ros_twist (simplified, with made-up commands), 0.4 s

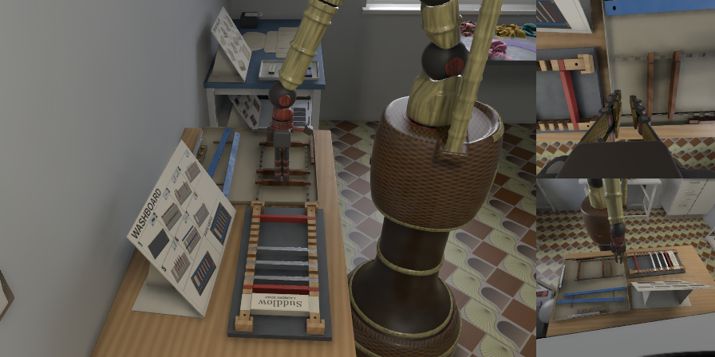R 467 220 103, 0 1 -100, 24 -97 -1, 17. Base. Camera 154 1376 950, 24 -77 -59, -96 -29 -1

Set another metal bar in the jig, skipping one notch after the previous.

twist: {linear: {x: 0.092, y: -0.269, z: 0.000}, angular: {x: 0.00, y: 0.00, z: 0.01}}
gripper: {position: 0.017}
cmd_vel: {linear: {x: 0.000, y: 0.000}, angular: {z: 0.000}}
